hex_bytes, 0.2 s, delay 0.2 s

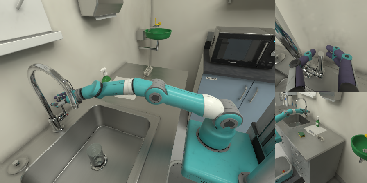R -407 388 492, -96 28 0, 0 0 100, 25, tips 0 -21 122, 10 19 123, -10 19 123. Camera 1429, -1 57 82, 100 2 0

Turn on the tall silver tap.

800800800800800800C13800800800800800800800800800
